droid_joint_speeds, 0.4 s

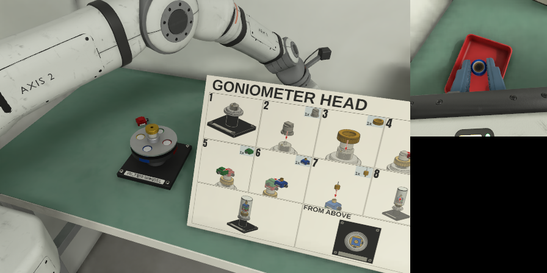R joints 33 74 48 -42 26 -121, 749 -518 55, 34 -56 -75, -85 -52 1, 24. Torso joints 581. Base. Camera -27 -404 527, 75 21 -63, 27 -96 0

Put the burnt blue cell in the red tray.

[0.00, 0.02, -0.02, -0.01, 0.00, 0.01, 1.00, 0.000, 0.000, 0.000, 0.000]
